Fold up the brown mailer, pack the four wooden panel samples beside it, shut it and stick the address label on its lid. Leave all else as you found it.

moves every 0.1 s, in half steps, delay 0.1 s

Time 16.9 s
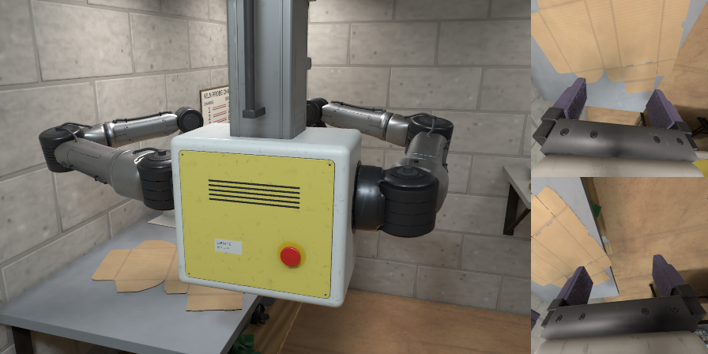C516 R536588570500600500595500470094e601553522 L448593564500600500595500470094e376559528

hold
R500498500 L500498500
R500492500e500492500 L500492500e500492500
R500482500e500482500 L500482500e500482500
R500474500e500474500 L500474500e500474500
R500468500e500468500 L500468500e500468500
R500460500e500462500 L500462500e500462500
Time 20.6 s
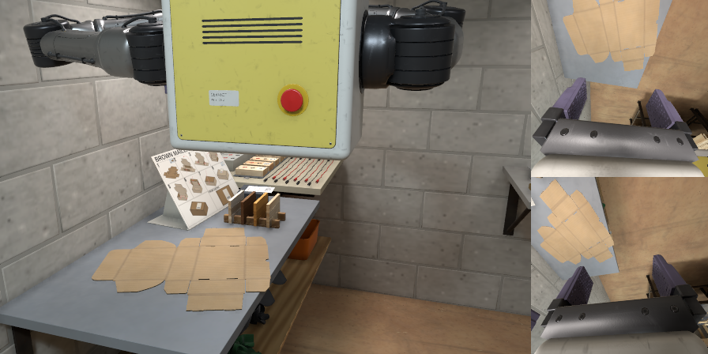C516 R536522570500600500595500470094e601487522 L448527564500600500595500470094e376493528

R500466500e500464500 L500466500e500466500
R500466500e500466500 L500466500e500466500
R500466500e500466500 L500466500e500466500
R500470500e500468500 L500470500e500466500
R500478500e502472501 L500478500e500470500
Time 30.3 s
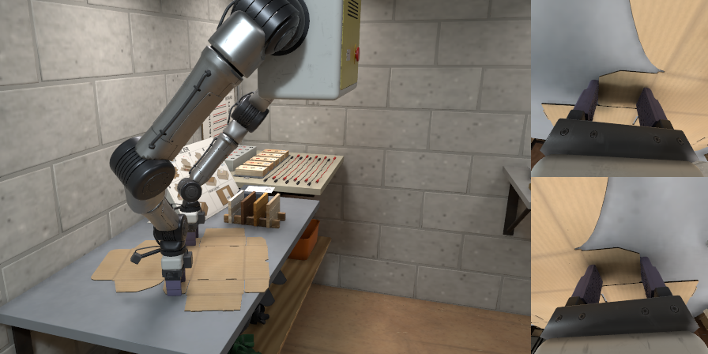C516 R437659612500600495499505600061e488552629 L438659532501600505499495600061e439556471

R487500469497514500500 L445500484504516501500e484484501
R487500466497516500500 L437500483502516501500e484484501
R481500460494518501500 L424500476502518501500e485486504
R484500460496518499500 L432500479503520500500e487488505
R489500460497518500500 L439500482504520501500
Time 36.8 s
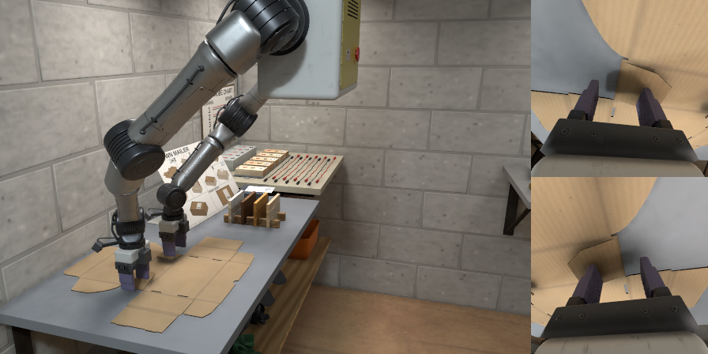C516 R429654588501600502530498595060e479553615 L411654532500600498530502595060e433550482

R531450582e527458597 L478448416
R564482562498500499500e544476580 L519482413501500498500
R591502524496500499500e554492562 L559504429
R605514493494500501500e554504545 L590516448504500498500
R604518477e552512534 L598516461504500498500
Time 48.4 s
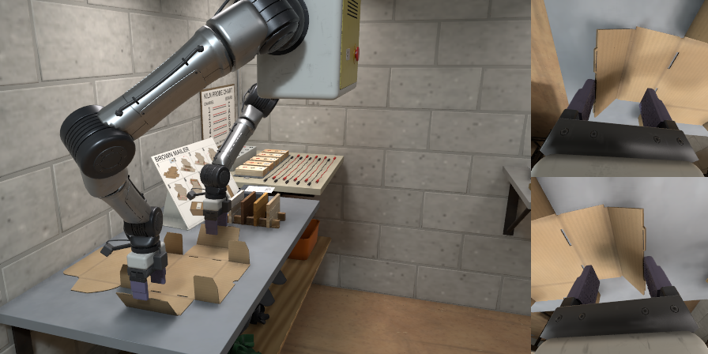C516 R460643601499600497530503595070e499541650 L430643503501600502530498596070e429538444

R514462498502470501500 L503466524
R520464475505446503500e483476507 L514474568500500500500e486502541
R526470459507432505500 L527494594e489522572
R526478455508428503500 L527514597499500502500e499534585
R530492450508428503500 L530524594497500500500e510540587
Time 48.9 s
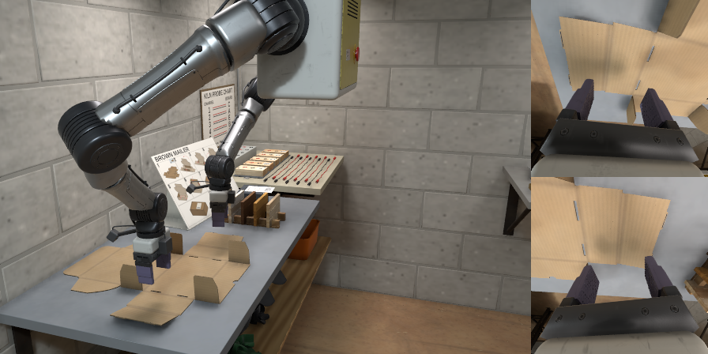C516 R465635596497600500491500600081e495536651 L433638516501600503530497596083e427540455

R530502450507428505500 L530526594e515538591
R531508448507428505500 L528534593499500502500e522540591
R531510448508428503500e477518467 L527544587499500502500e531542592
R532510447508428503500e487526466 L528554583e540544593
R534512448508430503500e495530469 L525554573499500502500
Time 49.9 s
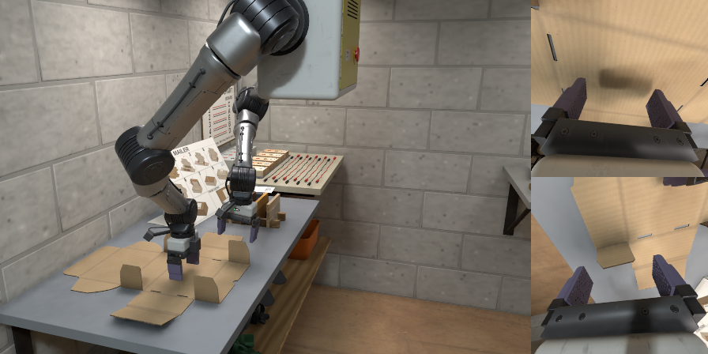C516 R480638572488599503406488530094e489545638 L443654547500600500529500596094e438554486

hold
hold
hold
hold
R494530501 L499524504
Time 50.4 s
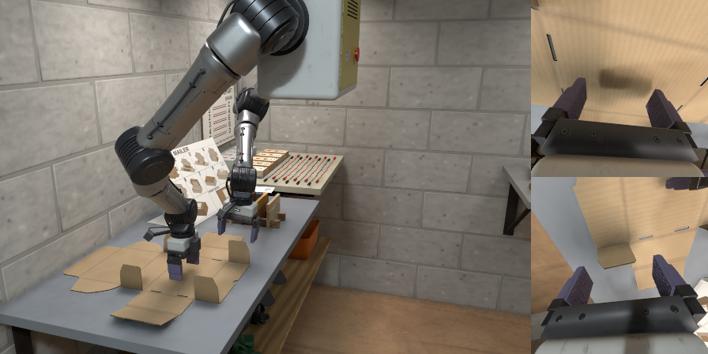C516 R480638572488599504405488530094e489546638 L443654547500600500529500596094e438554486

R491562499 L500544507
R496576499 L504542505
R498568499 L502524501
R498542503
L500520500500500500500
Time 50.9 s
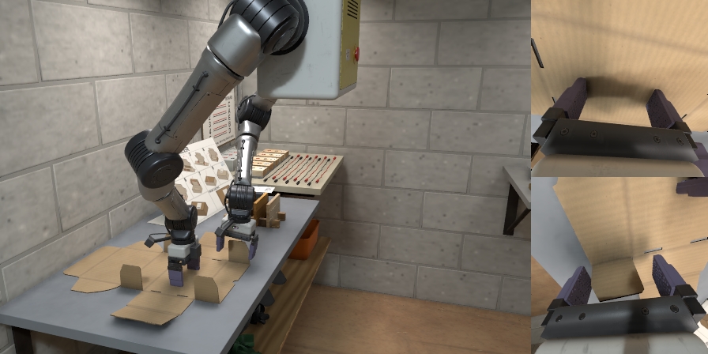C516 R478653572488599504405488530094e491553631 L443659548500600500530500596094e442557489

hold
R500498503
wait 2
R502498504
R501498506
R501498506
hold
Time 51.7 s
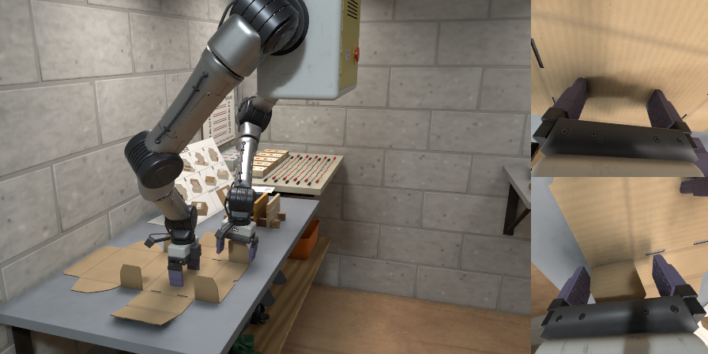C516 R478653572488599504405488530094e491553631 L443659548500600500530500596094e442557489

hold
R497482505
R488464506e484476516
R479452510e477466518
R470450511
R460452516
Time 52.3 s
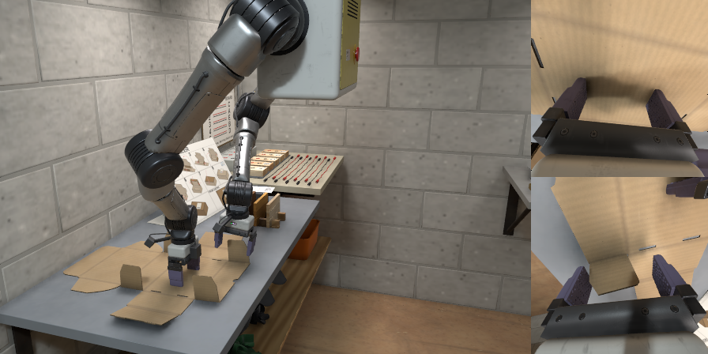C516 R475646573489599503405488530094e488547635 L443659548500600500529500596094e442557489

R450458519
R437466524
R430476524
R424490525
R421504526e469480488
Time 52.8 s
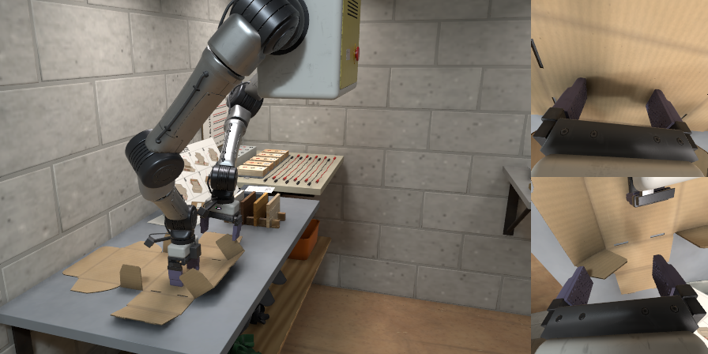C516 R462637578490599503405489530094e482539638 L443659549500600500529500596094e442557489

R424518525
R435526523
R460522516
R482514509
hold
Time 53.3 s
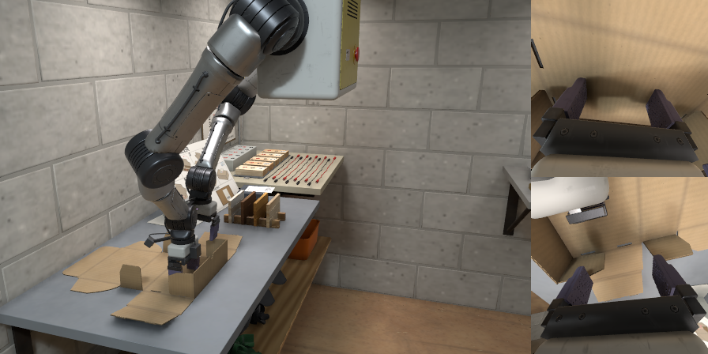C516 R447641582489599503405489530094e477538634 L443659549500600500529500596094e442557489

R495500504
R484482506500500500500
R470466511499500494500
R458472515496498488500
R453492518496500485500
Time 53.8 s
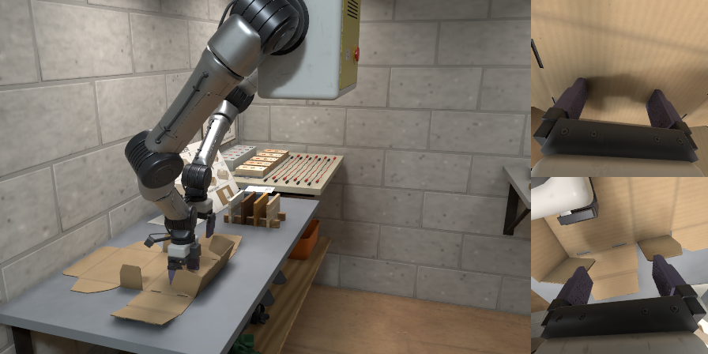C516 R444637583491600503405491530094e476535635 L443659549500600500529500596094e442557489

R449504518494500484500
R451510517494500481500
R450528516493500478500
R454550517494500477500
R472566509495500479500
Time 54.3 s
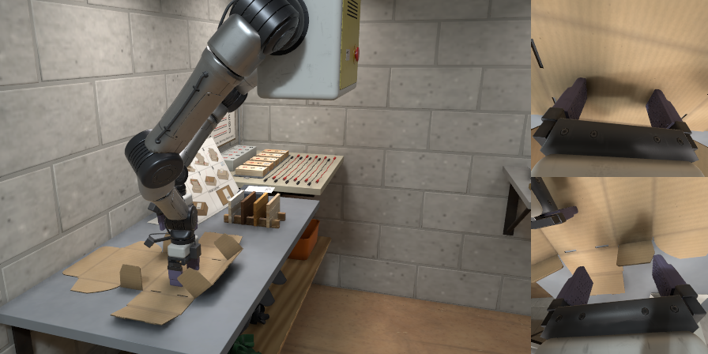C516 R429640588510599497405511530094e470538623 L443659549500600500529500596094e442557489

R493570503494500484500
R510538500497500491500
R516492499
R519460501e491460555
R529452496
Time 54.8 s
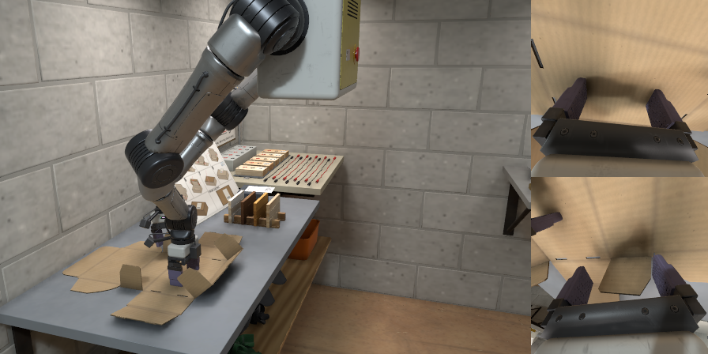C516 R428649588520598493407521529094e471545614 L443659549500600500529500596094e442557489

R540452491
R548458487498500496500
R557466484497500493500
R570476480499500492500
R576488478499500492500e509488526
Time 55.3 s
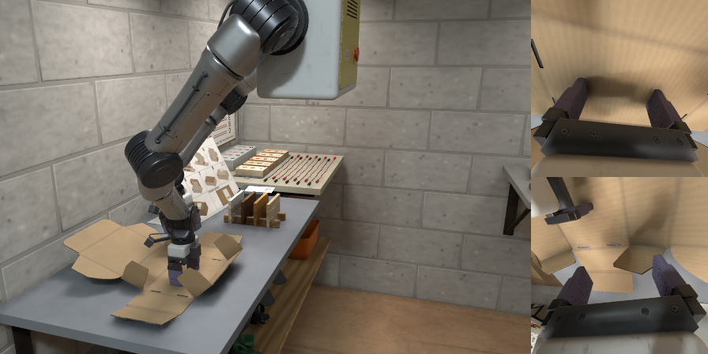C516 R437637585520598493407521529094e471535628 L443659549500600500529500596094e442557489

R579502477499500492500e510498517
R575516479499500492500e514512508
R574524481497500491500e518520503
R562526485496498488500
R546522490495498487500
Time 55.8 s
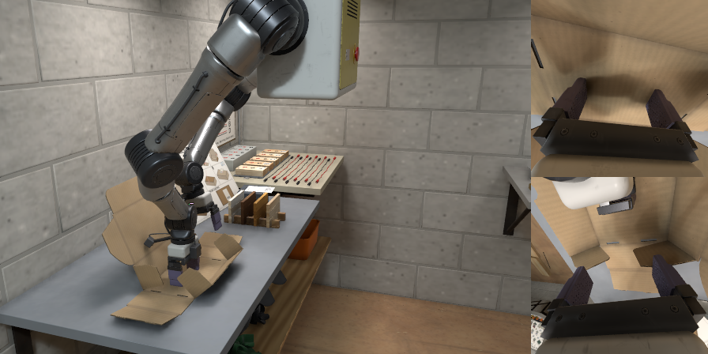C516 R455636580524597492408525529093e474534633 L443659549500600500529500596094e442557489

R525514496
R510508500499500494500
hold
R504506501
hold
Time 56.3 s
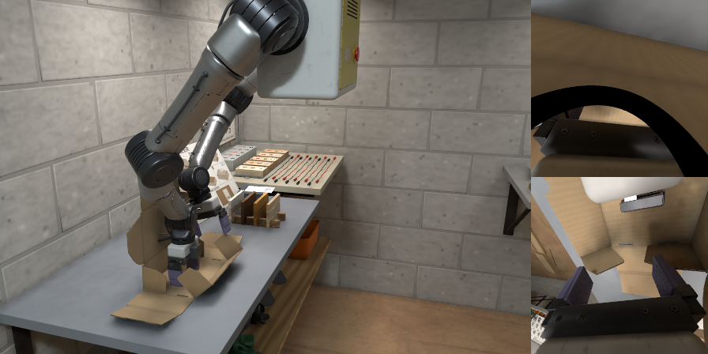C516 R460639578529595491409530528094e475537633 L443659549500600500529500596094e442557489

hold
R505516503503500507500 L502516497
R504522505506498516500 L502514497
R498516506506498519500 L502512497
R489508509506500519500
R479504510506500519500
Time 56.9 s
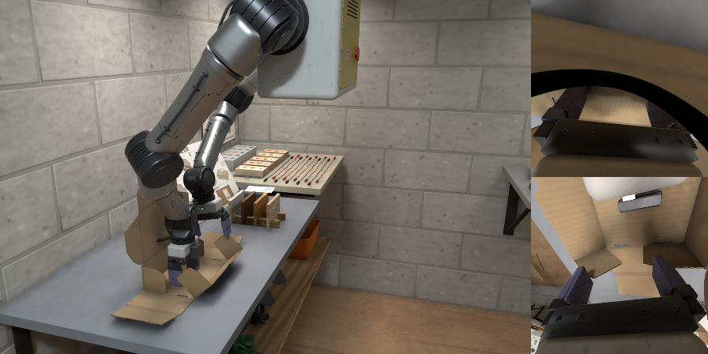C516 R459639579516599495406516529094e476536634 L443659549500600500529500596094e442557489

R476504510507500522500
R474506509507500522500
R477506508505500518484 L502504497500502500466
R488512504503500509500e497504493 L502466497
R496516499502500504468 L501422496
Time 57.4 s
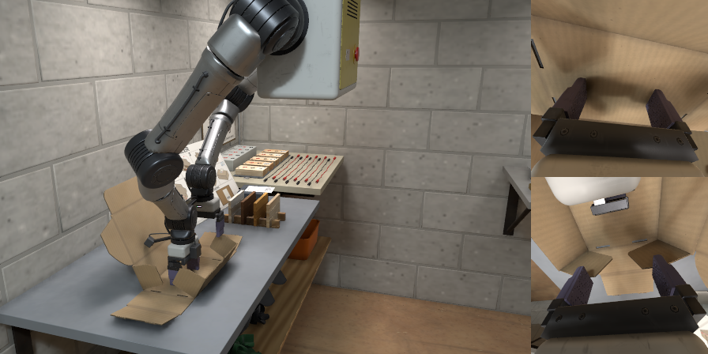C516 R453639581501600499404501529089e476535635 L443657549500600500530500595092e440556488

R498518496 L494392488e439446455
R500518497500500500467 L493394475e439442451
R501520496 L485416448498500499500
R500520497500500500471 L477444418
R501522496500500497500 L472474397497498500500
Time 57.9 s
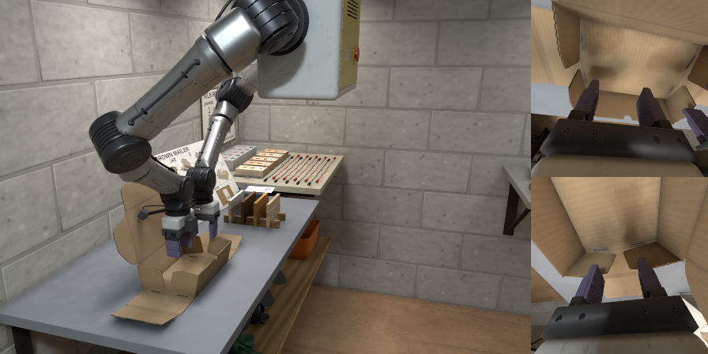C516 R453641580501600500404501529049e475536633 L440635541500600500530500595060e428545476

R500522497500500497476 L469494391e486468408
R500520497500500497500 L467504389e493468412
R500518497498500496500e507516490 L467504389e498468411
Re509514494 L470504389e505472413
R500512500 L469504391e508470418
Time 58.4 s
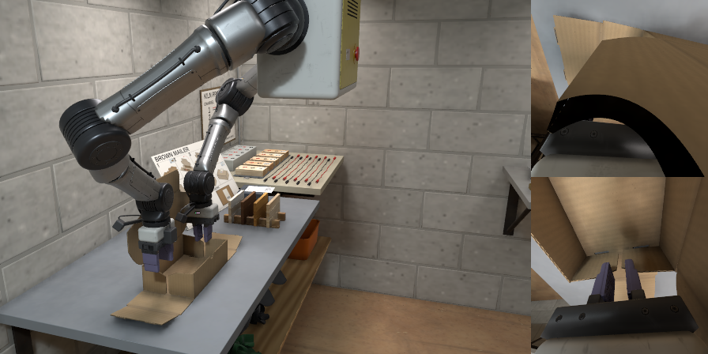C516 R453643580504600498404504529020e476539631 L432634511500600499529501596060e426535448

L467504389e510468422
L466506391e513470429
L468510392497500500500e516474435
L472522397e518482447
L478552419e518508478
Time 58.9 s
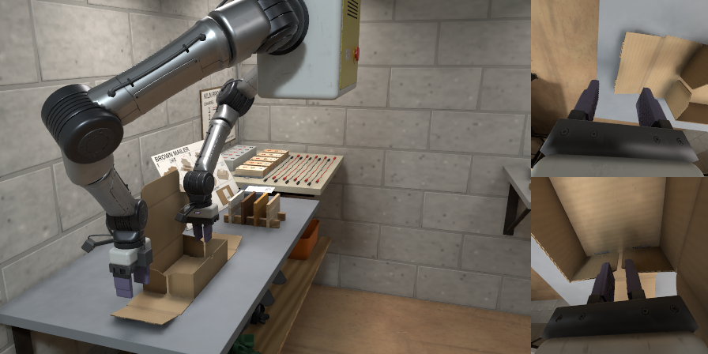C516 R453643580504600498404504529020e476539632 L423636483499600498529502596060e429528430

L486582444e516536511
L498602474e516560540
L503602492e517566553
L504566501499498502500
L502524501
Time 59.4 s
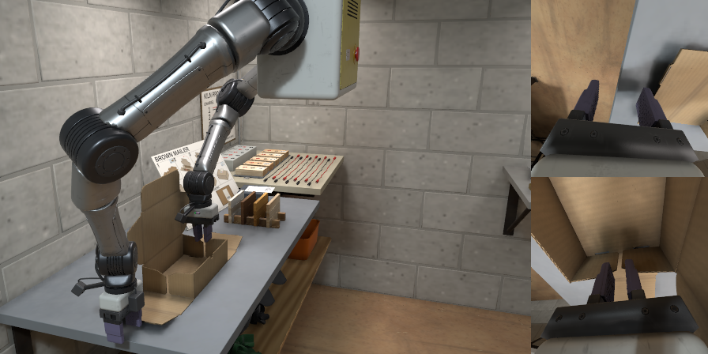C516 R453643579504600498404504529020e476539631 L422658475500600498529502596060e433539436

R500512500
hold
hold
L501500506507500497500
L502498514513502495500
L504484522522502493500
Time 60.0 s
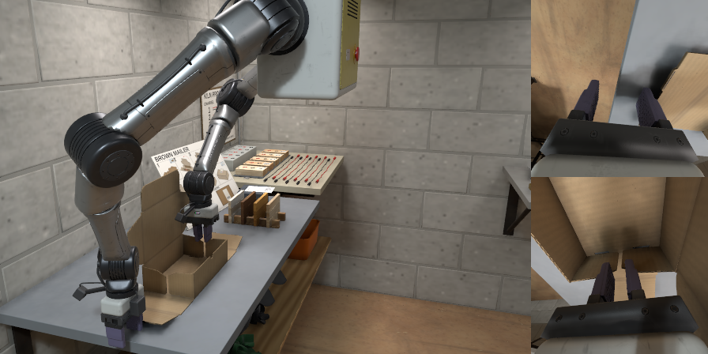C516 R453643580504600498404504529020e476539631 L422659476500600501529499596060e434541438

L508466527525500493500
L510456534530500492500
L513456541531500490513
L513454541534500490500
L515450545537500489500
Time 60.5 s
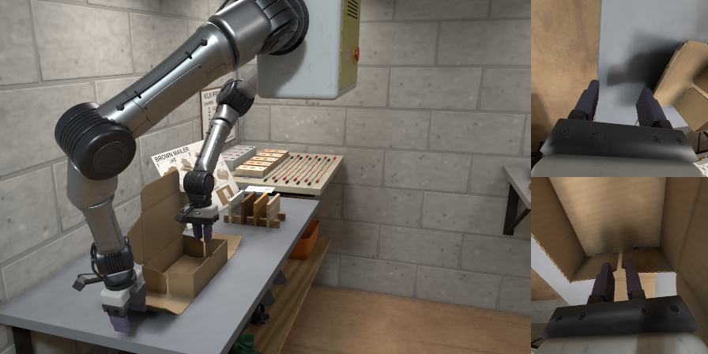C516 R452643579504600498404504529020e476539631 L424650483507597522529477593059e433535432

L517446556538500487500
L523448572537500489500
L527458584536500491500
L529470591534500490500
L530484594534500490500
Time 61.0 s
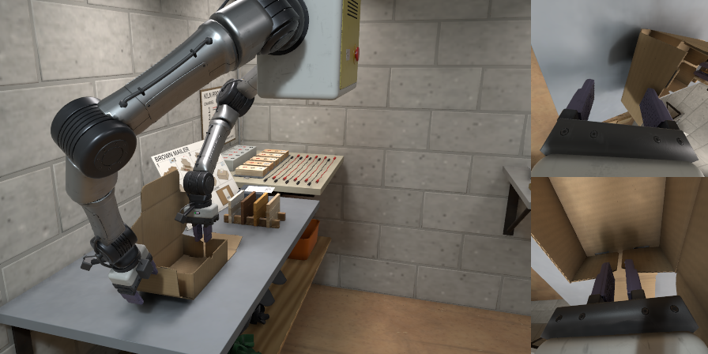C516 R452643579504600498404504529020e476539631 L428637499516584551525446581072e436534427

L529498591531500490500e534560524
L526508582519500494500
L522514569507500497494
L516520550
L512522532497500500486
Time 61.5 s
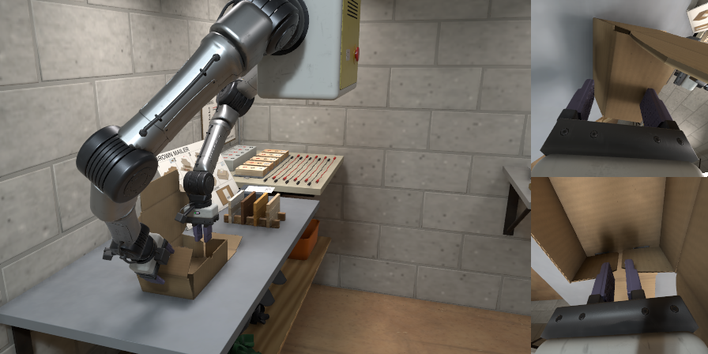C516 R452643579504600498404504529020e476539631 L435637523521570568520429567072e441548436

L510522524493500503500
L508520523488500504480
L506516516485500504500
L503510509484500506500
L503508502482500505500e449462552
